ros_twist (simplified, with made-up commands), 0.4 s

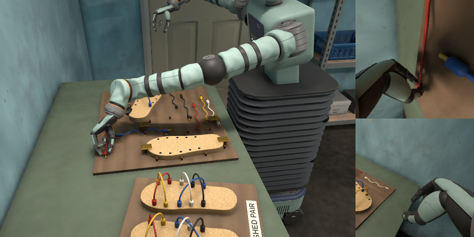R 513 -146 225, 15 44 -88, 99 0 16, 15, tips 13 20 105, 13 59 105, 5 37 62. L 732 418 23, -16 67 -72, -99 -14 9, 0, tips 14 -33 102, 13 -54 105, 6 -37 58. Base. Camera 593 1162 632, -10 -82 -56, -99 12 0

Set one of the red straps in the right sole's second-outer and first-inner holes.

right_twist: {linear: {x: 0.000, y: 0.001, z: 0.000}, angular: {x: 0.00, y: 0.00, z: 0.00}}
right_gripper: {position: 0.015}
right_thumb: {thumb_x: 0.000, thumb_y: 0.000, thumb_z: 0.000}
right_index: {index_x: 0.000, index_y: 0.000, index_z: 0.000}
right_middle: {middle_x: 0.000, middle_y: 0.000, middle_z: 0.000}
left_twist: {linear: {x: -0.002, y: 0.003, z: 0.012}, angular: {x: -0.53, y: -0.17, z: 0.04}}
left_gripper: {position: 0.010}
left_thumb: {thumb_x: -0.003, thumb_y: 0.028, thumb_z: 0.010}
left_index: {index_x: -0.004, index_y: -0.029, index_z: 0.008}
left_middle: {middle_x: 0.000, middle_y: 0.000, middle_z: 0.013}
cmd_vel: {linear: {x: 0.000, y: 0.000}, angular: {z: 0.000}}
